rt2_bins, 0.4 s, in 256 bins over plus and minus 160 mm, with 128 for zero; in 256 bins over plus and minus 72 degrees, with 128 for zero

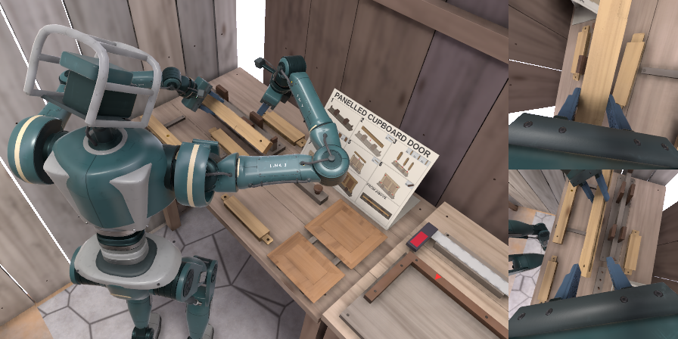R 400 -329 320, 25 37 -89, 95 -26 16, 48. L 536 -132 174, 31 -61 -73, -58 49 -65, 45. Base. Camera -602 -457 1170, 65 10 -75, 16 -99 1

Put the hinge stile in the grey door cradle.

0 172 151 119 142 152 105 144 125 98 152 113 110 129 177 128 128 128
